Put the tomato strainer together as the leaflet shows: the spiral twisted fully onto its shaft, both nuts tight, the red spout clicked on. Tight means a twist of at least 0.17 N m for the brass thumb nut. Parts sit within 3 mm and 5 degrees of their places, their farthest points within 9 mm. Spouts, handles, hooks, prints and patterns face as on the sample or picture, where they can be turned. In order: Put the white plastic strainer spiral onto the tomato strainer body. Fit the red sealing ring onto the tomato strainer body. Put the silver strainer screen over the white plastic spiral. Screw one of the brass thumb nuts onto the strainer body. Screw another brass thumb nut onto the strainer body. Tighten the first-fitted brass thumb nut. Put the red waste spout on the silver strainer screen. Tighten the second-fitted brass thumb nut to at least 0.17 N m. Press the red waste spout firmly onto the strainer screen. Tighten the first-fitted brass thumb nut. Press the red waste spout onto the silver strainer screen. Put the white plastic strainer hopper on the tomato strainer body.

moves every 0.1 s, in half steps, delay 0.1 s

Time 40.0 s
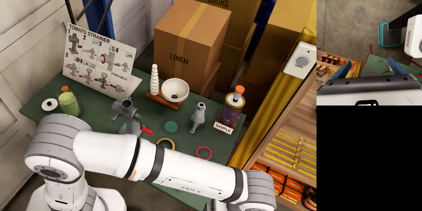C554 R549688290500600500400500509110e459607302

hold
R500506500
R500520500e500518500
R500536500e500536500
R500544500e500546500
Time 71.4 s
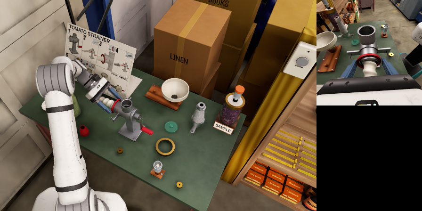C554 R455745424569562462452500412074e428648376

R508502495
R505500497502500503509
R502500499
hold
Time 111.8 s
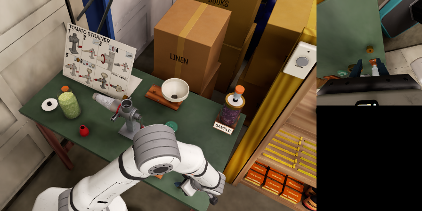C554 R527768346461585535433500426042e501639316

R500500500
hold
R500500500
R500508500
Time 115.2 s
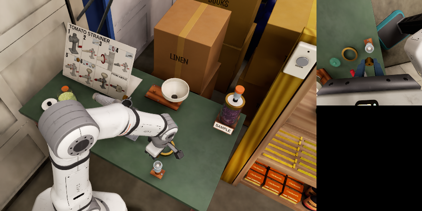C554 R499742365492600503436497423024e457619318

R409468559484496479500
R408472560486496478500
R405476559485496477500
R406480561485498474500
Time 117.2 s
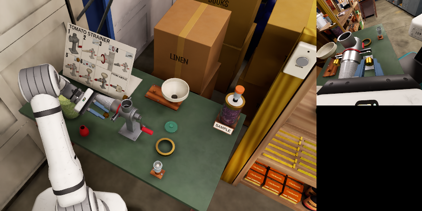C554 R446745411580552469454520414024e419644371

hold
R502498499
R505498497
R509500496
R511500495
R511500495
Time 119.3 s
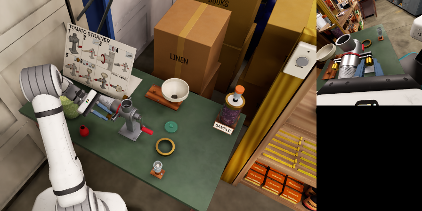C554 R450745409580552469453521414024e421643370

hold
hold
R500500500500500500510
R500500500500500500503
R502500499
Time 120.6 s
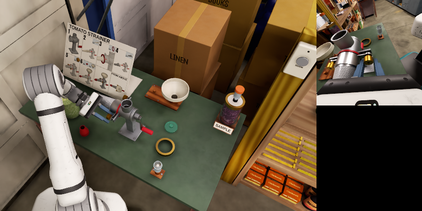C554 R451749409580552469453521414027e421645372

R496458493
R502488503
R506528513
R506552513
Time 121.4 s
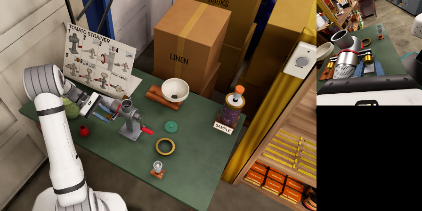C554 R451749409580552469453521414027e421645372

R496458493
R502488503
R505528511
R505550511
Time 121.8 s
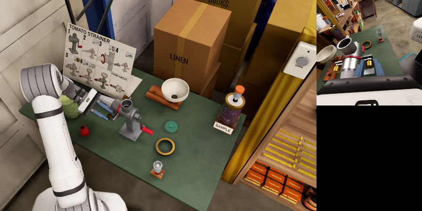C554 R451743409580552469453520414027e421641368

R502540506
R497510495
R494472487
R494448487
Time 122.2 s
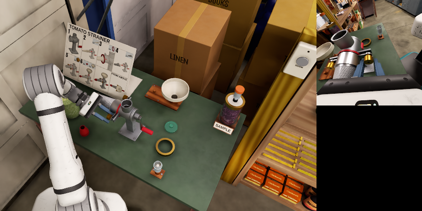C554 R451749409580552469453520414027e421645372

R497458492
R502486503
R505528511
R506552513
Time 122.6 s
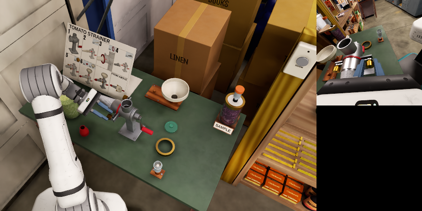C554 R451743409580552469453520414027e421641368

R503540505
R497510495
R494470487
R494448487
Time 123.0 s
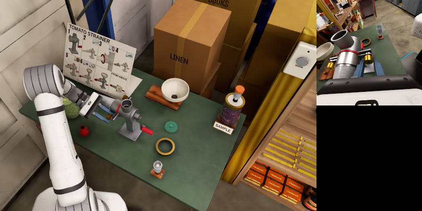C554 R451749409580552469453521414027e421645372

R496458493
R502488503
R506528513
R508552512
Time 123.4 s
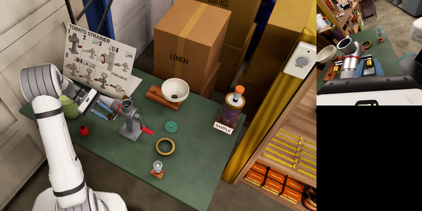C554 R451743409580552469453520414027e421641368

R503540505
R497510495
R494470487
R494450487
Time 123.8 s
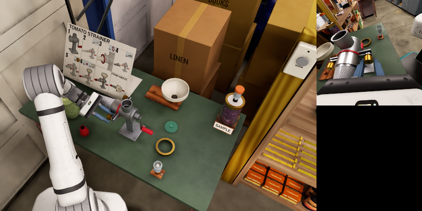C554 R451749409580552469453521414027e421645372

R496458493
R502488503
R506528513
R507552515
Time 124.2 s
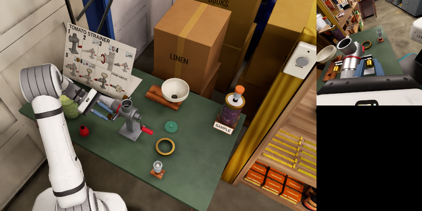C554 R451743409580552469453520414027e421641368

R505540511
hold
hold
hold
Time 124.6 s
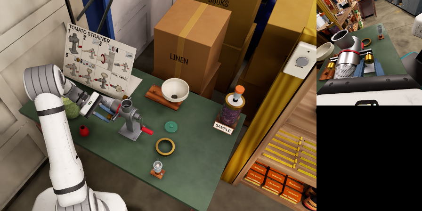C554 R451750410580552468453521414027e421646373

R499502498
R496498493
R492474488
R493448485
R496454493
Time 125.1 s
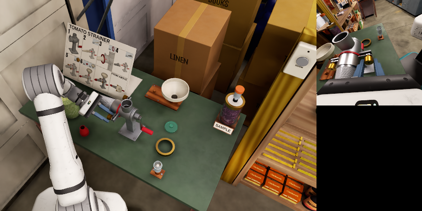C554 R451747409580552469453520414027e421644371

R502482503
R507524515
R509552513
R504546507
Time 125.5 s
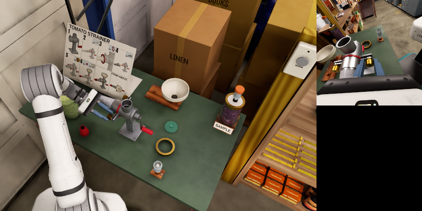C554 R451745409579552468453520414027e421643370

R498518494
R493478485
R492450484
R494452487
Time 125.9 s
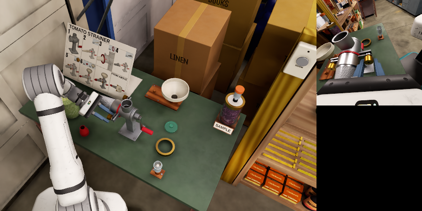C554 R451747409579552469453520414027e421644371

R497474495
hold
R498496501
hold
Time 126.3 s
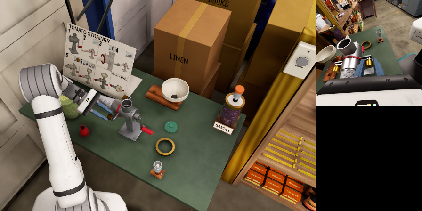C554 R450742408580552469453520414027e421641368

hold
R501504502495500503503
R501510502488500508500
R502512503484500508500
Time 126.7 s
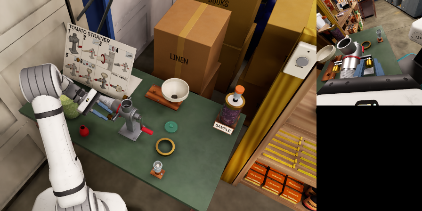C554 R450743408579552467453518414027e421641368

R501512502484500508500
R500508500489500505500
R502504499495500503488
hold
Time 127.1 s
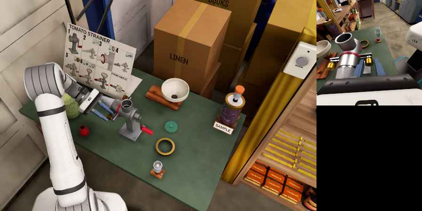C554 R450745409576552462452507413030e422644371

hold
hold
hold
R499498498507500496500
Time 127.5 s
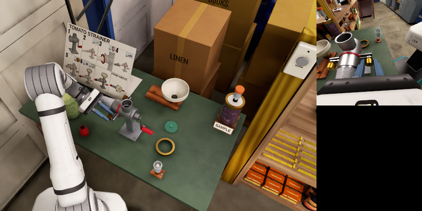C554 R451745409576553462452507413024e422644371

R499500498515500490500
R500500500531500482500
R500500500544500476500
R500500500549500473500
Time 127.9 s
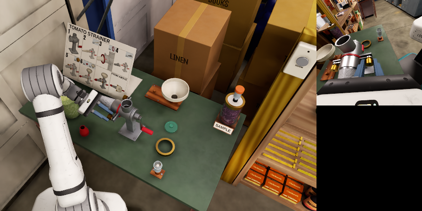C554 R451745409581551470453524415024e421643370

R499500498547500474500
R499498498536500479500
R499498498525500486500
R499498498515500493500
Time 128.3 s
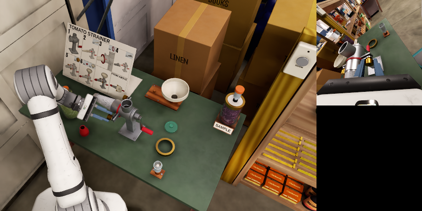C554 R451745409588544485460554426024e418642368

hold
hold
R499498498502500499510
R499498498500500500506
hold
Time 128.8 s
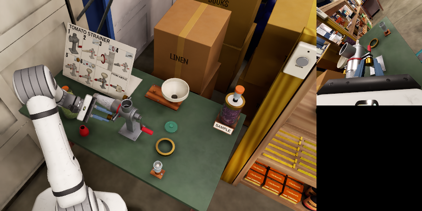C554 R451745409589543486461558428024e417642368

hold
hold
hold
hold
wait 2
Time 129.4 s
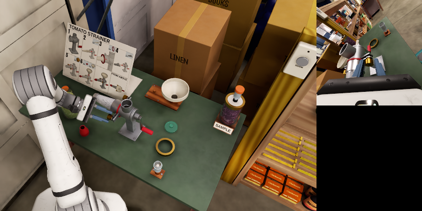C554 R450745408589543486461558429030e417642368

hold
R500500500495500503500
R501500502487500509500
R501500502474500515500
R500500500461500521500
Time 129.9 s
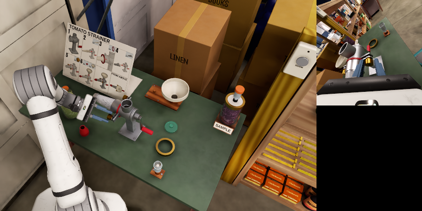C554 R451745409588545484460554426030e417642368

R499500498454500525500
R500500500454500525500
R500500500464500521500
R500500500472500516500
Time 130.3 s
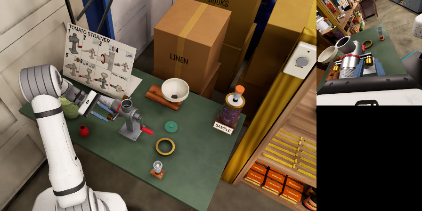C554 R450745409580552469453522414030e421643370

R500500500484500508500
R500500500495500503487
hold
R501498497500500500500
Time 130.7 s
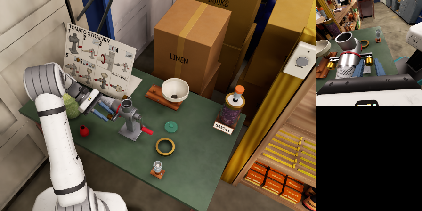C554 R450745409576553462452506412030e422644371

hold
hold
R502498499507500496500
R502500499517500489500
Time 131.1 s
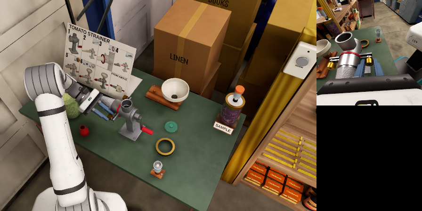C554 R450745409576553463452507412024e422644371

R502500499531500482500
R502500499544500476500
R502500499549500473500
R501500497549500473500
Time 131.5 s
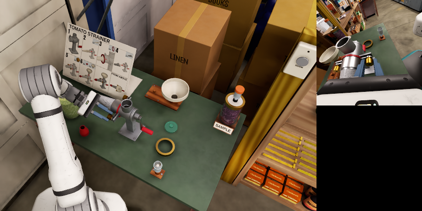C554 R450745409583550475455533417024e420642369

R501498497539500479500
R501498497526500485500
hold
hold
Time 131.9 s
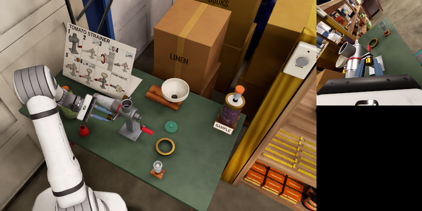C554 R450745409589544486461557427024e417642368

R501498497503500498500
hold
hold
R499498498500500500500
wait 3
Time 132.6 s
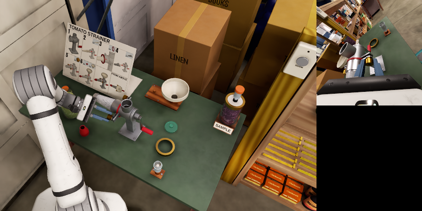C554 R450745409589543486461558428024e417642368

R499498498500500500510
R499498498500500500506
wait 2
R500500500
hold
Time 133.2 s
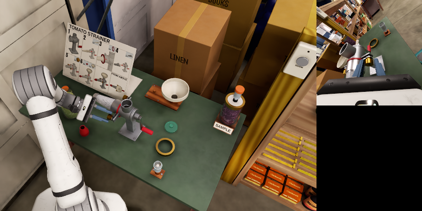C554 R450745409589543486461558428030e417642368

hold
R493496500
R483488504
R470472512494502502500
R463458524484502508500
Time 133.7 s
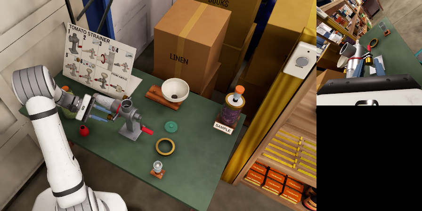C554 R449744409589543486461558428030e416642367

R471444540468502516500
R489438557455502522500
R512450571448500527500
R531468578445500529500
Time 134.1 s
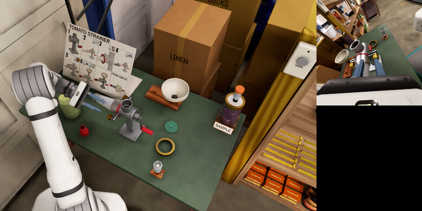C554 R443733417584548475455537419030e418642367

R545488580446500530500
R551508579444498531500
R553532563444498531500
R553550545447498532500
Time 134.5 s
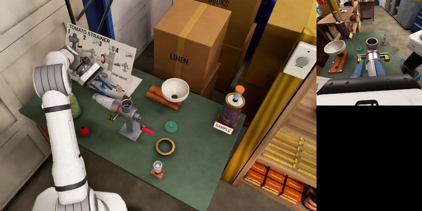C554 R451730434573552455452492413030e425653381

R547558522452500529500
R540556500457500526500
R532542487464500521500
R526526481472500516500
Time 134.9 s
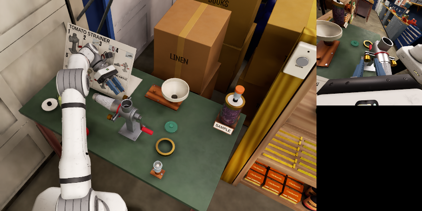C554 R461741439562546436458451423030e432671394

R518514484480500510500
R511508488487498506500
R506504494493498504500
R502502496498500501500
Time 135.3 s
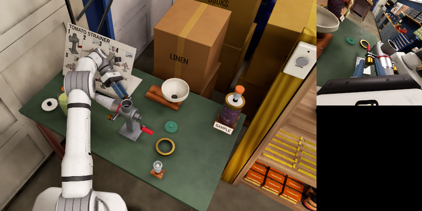C554 R465745436558540430463436433030e436676396

hold
hold
R500498500500500500488
hold
